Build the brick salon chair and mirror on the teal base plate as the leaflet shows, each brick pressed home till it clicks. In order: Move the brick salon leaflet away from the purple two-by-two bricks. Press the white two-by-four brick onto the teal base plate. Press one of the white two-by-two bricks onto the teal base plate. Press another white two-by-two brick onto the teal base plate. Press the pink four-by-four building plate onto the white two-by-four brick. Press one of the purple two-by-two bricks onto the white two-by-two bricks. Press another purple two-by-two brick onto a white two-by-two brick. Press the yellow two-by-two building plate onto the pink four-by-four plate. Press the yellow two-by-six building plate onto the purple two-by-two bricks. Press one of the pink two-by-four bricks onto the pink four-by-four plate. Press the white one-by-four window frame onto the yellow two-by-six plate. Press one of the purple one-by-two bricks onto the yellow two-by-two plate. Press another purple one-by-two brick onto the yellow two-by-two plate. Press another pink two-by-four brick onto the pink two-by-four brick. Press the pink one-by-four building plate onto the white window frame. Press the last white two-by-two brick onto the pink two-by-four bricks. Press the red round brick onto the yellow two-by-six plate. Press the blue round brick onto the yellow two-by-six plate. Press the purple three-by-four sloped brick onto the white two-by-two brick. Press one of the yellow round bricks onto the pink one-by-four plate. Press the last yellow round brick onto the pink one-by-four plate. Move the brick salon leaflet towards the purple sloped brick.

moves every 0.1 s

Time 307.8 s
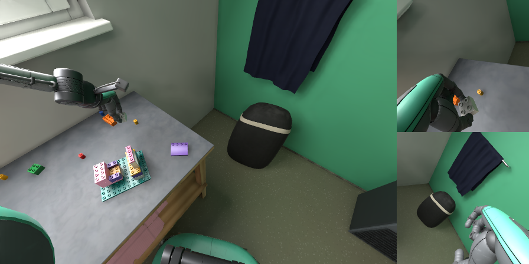C552 R589542285501600500521500598028t516517607i516576608m507543574r490540566l478540559e618512184 L426599348500600500523500403015t516474624i516432625m506455563r490457556l478459551e396495271 E512540

hold
L500500500
hold
hold
B496495506
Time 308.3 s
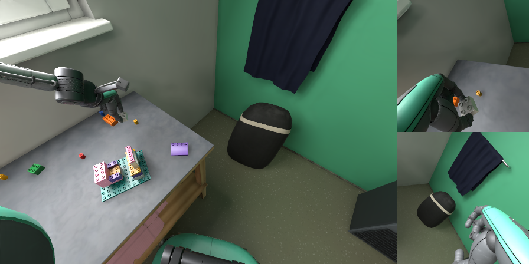C552 R589542285501600500521500598028t516517607i516576608m507543574r490540566l478540559e618512184 L427600348500600500523500403015t516474624i516432625m506455563r490457556l478459551e396495272 E512540

B490487516
B483478527
B478470536
B475465542
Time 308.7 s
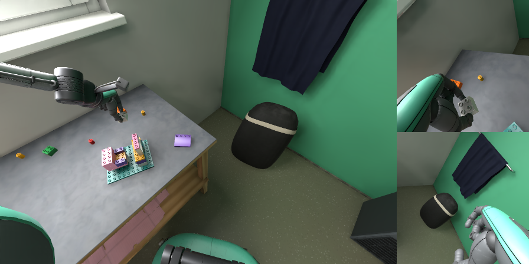C552 R590542285501600500521500598028t516517607i516576608m507543574r490540566l478540559e616512184 L427600348500600500523500403015t516474624i516432625m506455563r490457556l478459551e396495275 E512540

B473462545
B474463545
B476466542
B479471536
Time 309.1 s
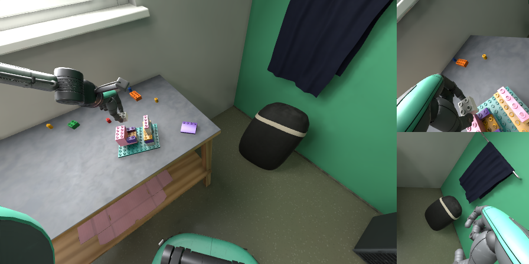C552 R589542285500600500521500598028t516517607i516576608m507543574r490540566l478540559e616512185 L427599348500600501523501403015t516474624i516432625m506455563r490457556l478459551e395495275 E512540

B484478527
B491488516
hold
hold
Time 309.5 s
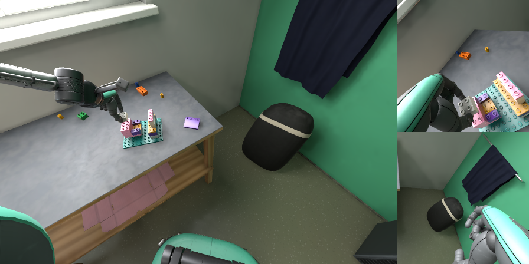C552 R589542285500600500521500598028t516517607i516576608m507543574r490540566l478540559e618512185 L427599348500600501523501403015t516474624i516432625m506455563r490457556l478459551e395495272 E512540

hold
hold
hold
hold
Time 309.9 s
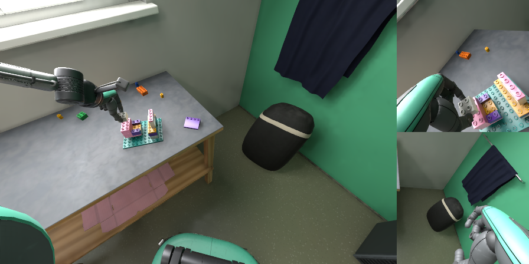C552 R589542285500600500521500598028t516517607i516576608m507543574r490540566l478540559e618512185 L427599348500600500523500403015t516474624i516432625m506455563r490457556l478459551e396495272 E512540

hold
hold
L498510502
L497517503
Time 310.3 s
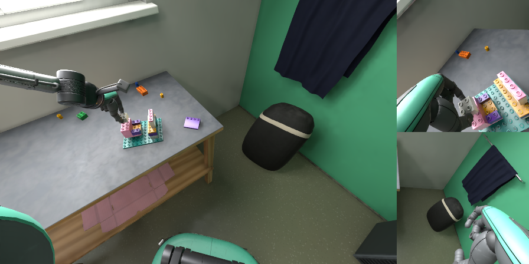C552 R589542285501600500521500598028t516517607i516576608m507543574r490540566l478540559e618512185 L426601349500600500523500403015t516474624i516432625m506455563r490457556l478459551e395496272 E512540

L498513502
L499504501
hold
hold
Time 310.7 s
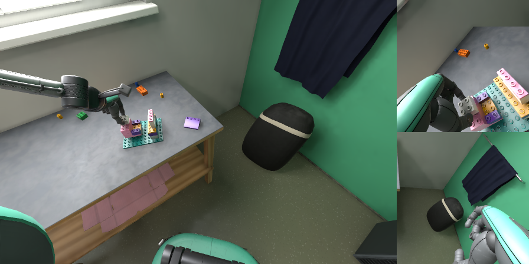C552 R589542285501600500521500598028t516517607i516576608m507543574r490540566l478540559e618512185 L426604349500600500523500403015t516474624i516432625m506455563r490457556l478459551e394499274 E512540

hold
hold
L500501499
L499502498500501500500
L498502497500502500500
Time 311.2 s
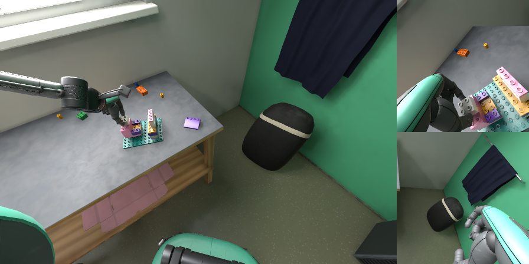C552 R589542285501600500521500598028t516517607i516576608m507543574r490540566l478540559e618512184 L425605349500600500522500402015t516474624i516432625m506455563r490457556l478459551e394500273 E512540

L498502498
L499503499
L500504500
Lt500486497i502515496
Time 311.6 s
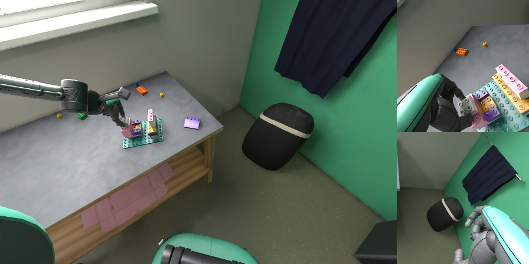C552 R589542285501600500521500598028t516517607i516576608m507543574r490540566l478540559e618512185 L425606348500600500521500402015t516474624i515432625m506455563r490457556l478459551e393501273 E512540

hold
hold
hold
L500502500t502476492i504524492m500500501r500500501
L500503500t504465485i506535484
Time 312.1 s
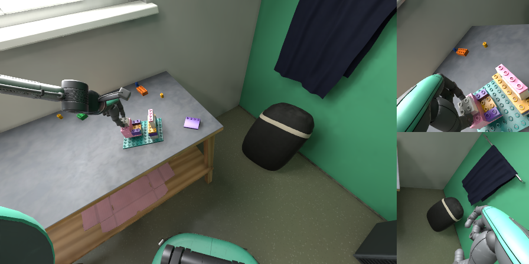C552 R589542285501600500521500598028t516517607i516576608m507543574r490540566l478540559e618512185 L425607349500600500521500402014t516473624i517433625m506455563r490457556l478459551e393501274 E512540

L500504500t503464484
L500507500t503463484i505536483m500500499r500500499
L499508500t504464484
L499510500
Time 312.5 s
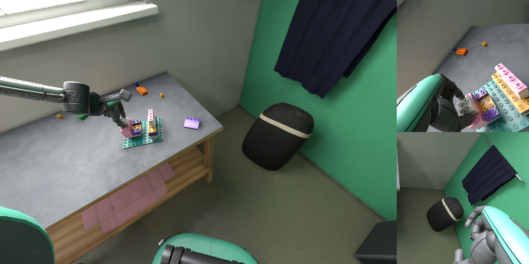C552 R589542285500600500521500598028t516517607i516576608m507543574r490540566l478540559e618512185 L425608349500600501521501402014t515473624i515433625m506455563r490457556l478459551e392502274 E512540

L499511500
L499512499
hold
hold
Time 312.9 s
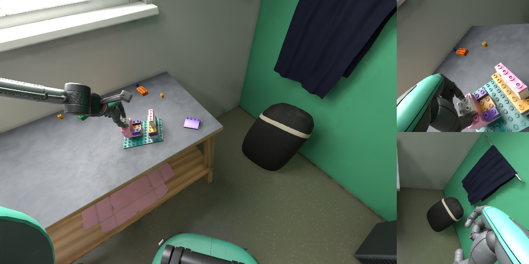C552 R589543285500600500521499598028t516517607i516576608m507543574r490540566l478540559e618512185 L425608349500600502521502402014t515473624i515434625m506455563r490457556l478459551e392503275 E512540

L499508499e502501503
L499505499
L499503499
L499502499t503471490i504528490
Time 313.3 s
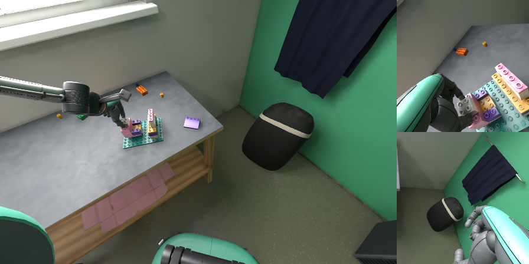C552 R589542285500600500521500598028t516517607i516576608m507543574r490540566l478540559e618512185 L425607349500600501522501402014t515473624i515434625m506455563r490457556l478459551e393502274 E512540

Lt501490498i501510498
L499502500t500501500i501500500
Lt500501500i501499500
Lt500501500i500498500
L500501499t500501500i500498500
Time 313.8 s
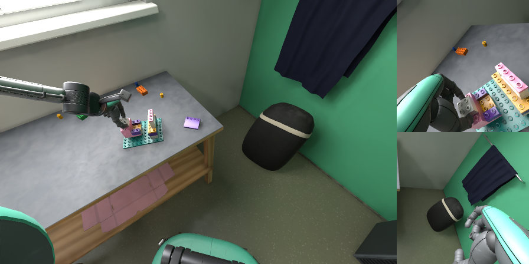C552 R589542285501600500521500598028t516517607i516576608m507543574r490540566l478540559e618512184 L425608348500600500521500402018t515476624i515431625m506455563r490457556l478459551e393502274 E512540

Lt500505500i500496500m500500502r500501501l500501501
Lt500505500i500495500m500501506r500503503l501502503
Lt500503500i500495500r500502506l501502505
Lm500500506
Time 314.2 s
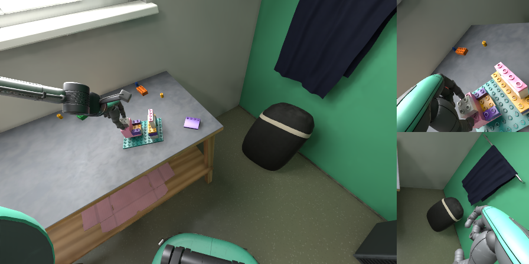C552 R589542285501600500521500598028t516517607i516576608m507543574r490540566l478540559e618512184 L425608348500600500521500402024t515480624i515425625m506456568r490460561l479461555e393502274 E512540

Li500500501m500500506r500500503
Li500502500r500500502l500500502
Li500502500m500500503r500500502
L500499500r500500502l500500502
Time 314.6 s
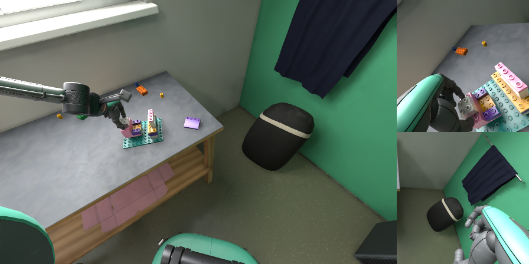C552 R589542285501600500521500598028t516517607i516576608m507543574r490540566l478540559e618512184 L425608348500600500521500402024t515480624i515426625m506456574r490460563l478461557e393502274 E512540

L500498500r500500502
L500495500r500500502l501500502
L500491500
L499487501r500500501
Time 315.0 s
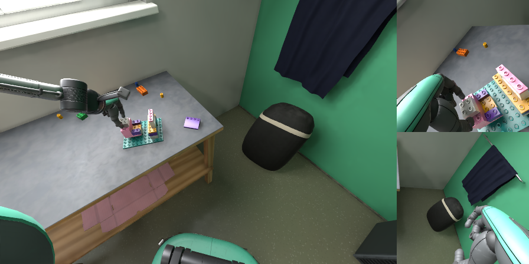C552 R589542285501600500521500598028t516517607i516576608m507543574r490540566l478540559e618512184 L425606348500600500521500402024t515480624i515426625m506456574r490460566l479461559e393500273 E512540

L498486502
L497485504
L496485506
L497490504
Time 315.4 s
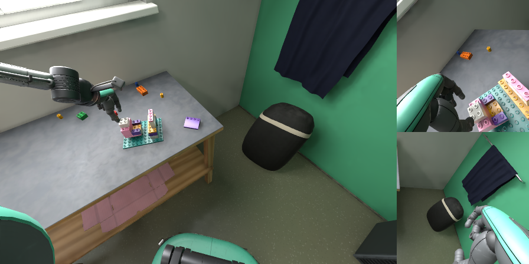C552 R589542285501600500521500598028t516517607i516576608m507543574r490540566l478540559e618512184 L424599350500600501521501402024t515480624i515426625m506456574r490460566l479461559e395495271 E512540

hold
L500500500
hold
hold
Le491509497
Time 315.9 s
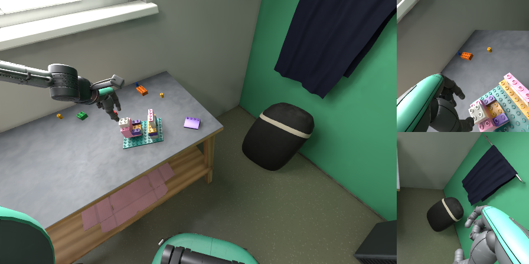C552 R589542285501600500521500598028t516517607i516576608m507543574r490540566l478540559e618512184 L424599350500600500521500402024t515480624i515426625m506456574r490460566l479461559e396495271 E512540

Le480521492
Le475529489
Le476532489
Le478533488
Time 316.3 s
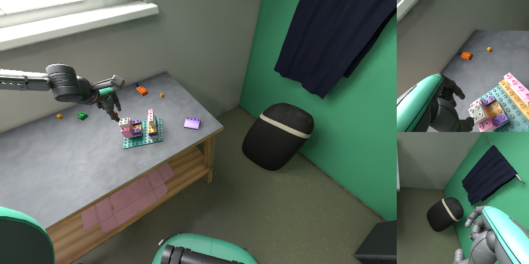C552 R590542285501600500521500598028t516517607i516576608m507543574r490540566l478540559e618512185 L424599351500600500521500402024t515480624i515426625m506456574r490460566l479461559e387506267 E512540

L501500500e481537490
Le483539490
Le486539490
Le490537492
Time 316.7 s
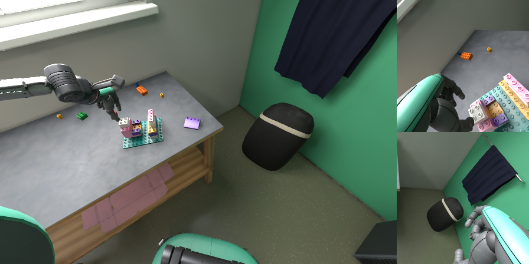C552 R589542285500600500521500598028t516517607i516576608m507543574r490540566l478540559e618512184 L424599350500600500521500402024t515480624i515426625m506456574r490460566l479461559e379522262 E512540

hold
hold
hold
hold
Lt500503501i500495501m500500504
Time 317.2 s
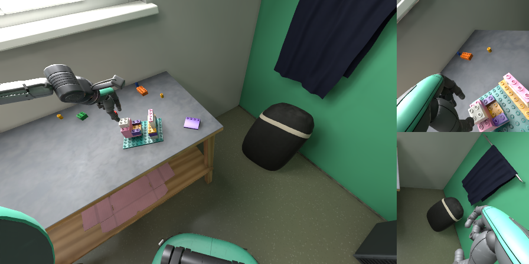C552 R589542285501600500521500598028t516517607i516576608m507543574r490540566l478540559e618512185 L424599350500600500521500402024t515480624i515426625m506456574r490460566l479461559e378527261 E512540

Lt500513502i502486502m499495523
Lt500524501i503477501m497472544
Lt501527498i506475498m498448544
Lt501519497i506483497m498450526
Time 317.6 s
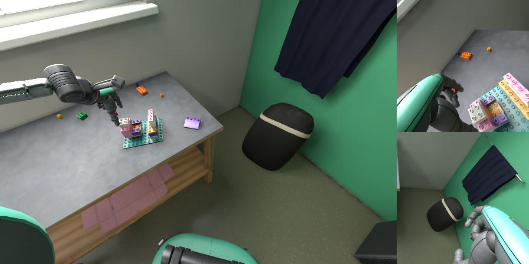C552 R589542285501600500521500598028t516517607i516576608m507543574r490540566l478540559e618512185 L424599350500600500521500402071t515503625i518403627m503431618r490460566l479461559e378527261 E512540

Li505492498m503464507
Li503497499m503482500
hold
Lt500498501i500503501m501504500
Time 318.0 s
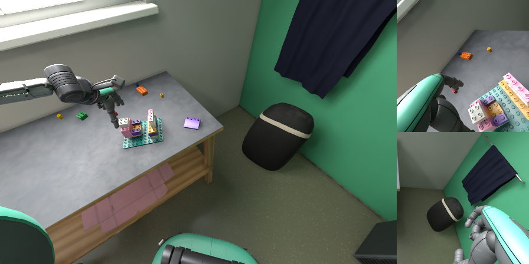C552 R589542285501600500521500598028t516517607i516576608m507543574r490540566l478540559e618512185 L424599350500600500521500402096t515512623i524396625m506394625r490460566l479461559e378527261 E512540

L497500503500501500500t500493501i500508501m500512500
L495500506500502500500t500489501i500511500m500512500
L493500507500502500500t500487501m500512500
L491501509500502500500i500504498m500512500
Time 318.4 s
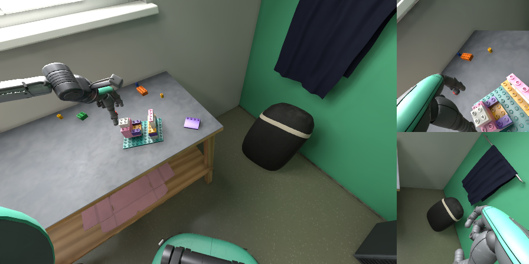C552 R589542285501600500521500598028t516517607i516576608m507543574r490540566l478540559e618512185 L422599352500600500520500402083t515504624i523407627m506406625r490460566l479461559e378526262 E512540

L490501511500503500500i500506499m500512500
L489501512500504500500t499497498i500511500m500512500
L487501514500504500500t499492499i500512500m500512500
L486501516501504500500t500490500i500512500m500512500
